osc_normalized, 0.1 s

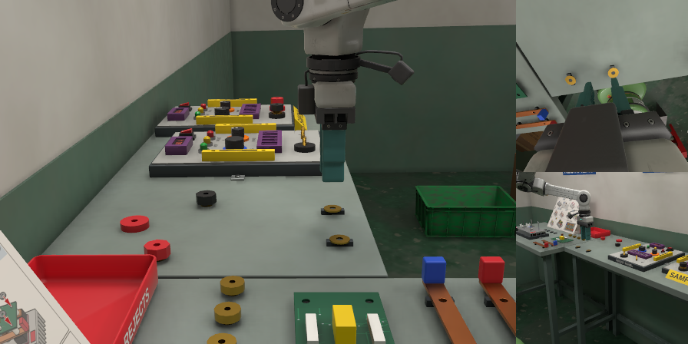R 612 86 78, 0 0 -100, -7 -100 0, 34. Base. Camera 734 823 310, -3 -95 -30, -100 3 -3

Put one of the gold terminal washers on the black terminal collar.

[-0.006, 0.139, -0.047, 0.000, 0.000, 0.000, 0.28, 0.000, 0.000, 0.000]
